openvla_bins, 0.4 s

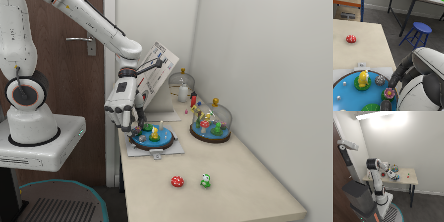R -99 75 829, 23 91 35, -30 41 -86, 16, tips 24 40 154, 25 92 156, 9 63 92, -14 60 82, -31 58 74. Base. Camera 1233, 9 -90 -42

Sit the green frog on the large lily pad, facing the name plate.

130 120 124 128 128 128 30 128 129 128 127 127 128 128 127 134 128 128 133 128 127 133 128 128 128
